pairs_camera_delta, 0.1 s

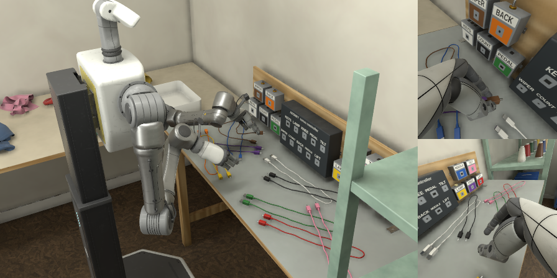R 91 83 1778, 56 34 75, 66 36 -66, 12, tips 15 31 134, 17 70 136, 7 47 80, -11 44 71. L 209 -35 1977, 65 74 16, -5 26 -96, 1, tips 17 -38 134, 18 -61 135, 7 -49 68, -11 -47 60. Base. Camera 1916, -4 -86 -52

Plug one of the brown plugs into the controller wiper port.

R: position x=+0 y=+0 z=+0 grip=+1 thumb thumb_x=+1 thumb_y=+0 thumb_z=+0 index index_x=+0 index_y=+1 index_z=+0 middle middle_x=+0 middle_y=+0 middle_z=+0 ring ring_x=+0 ring_y=-1 ring_z=+0 | L: position x=+13 y=+4 z=-8 rotation rx=-2.8 ry=-8.3 rz=-4.5 grip=-1 thumb thumb_x=+3 thumb_y=-25 thumb_z=-10 index index_x=+5 index_y=+25 index_z=-11 middle middle_x=+0 middle_y=+1 middle_z=+0 ring ring_x=+0 ring_y=+1 ring_z=+0 | base forward=+0 left=+0 turn_left=+0.0
